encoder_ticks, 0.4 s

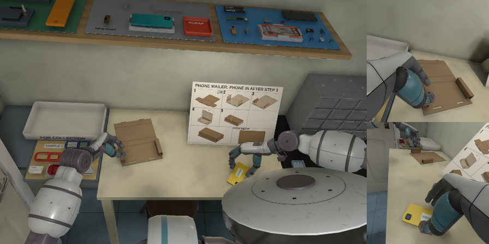R joints 112 60 -116 112 115 -32 -21, 571 -152 49, -28 21 -94, 55 84 2, 53, tips 21 20 153, 30 94 154, 6 94 154. L joints 13 48 8 114 66 -51 40, 632 371 64, 18 -68 -71, -96 -27 2, 9, tips 22 -37 153, 24 -79 155, 9 -54 93. Torso joints 490. Base. Camera -101 236 1122, 65 -10 -75, -2 -99 11
3318,2732,732,3323,3358,1683,1815,53,21,20,153,30,94,154,6,94,154,2202,2596,2142,3340,2804,1466,2506,9,22,-37,153,24,-79,155,9,-54,93,490,0,0,2048

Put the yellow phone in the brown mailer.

3373,2725,670,3375,3166,1733,1946,39,22,28,152,30,90,154,6,92,154,2202,2596,2142,3340,2804,1466,2506,9,22,-37,153,24,-79,155,9,-54,93,490,0,0,2048
